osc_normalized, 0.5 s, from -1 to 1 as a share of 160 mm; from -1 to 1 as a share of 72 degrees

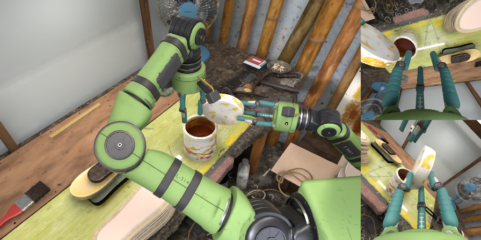R 431 160 206, 33 95 0, 29 -10 95, 37. L 403 317 247, 0 0 -100, -86 51 0, 46. Camera -149 359 754, 72 -2 -70, -7 -100 -5

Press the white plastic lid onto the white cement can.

[-0.001, -0.005, -0.006, 0.269, 0.777, -0.003, 0.34, 0.000, 0.000, 0.000, 0.000, 0.000, 0.000, 0.11]
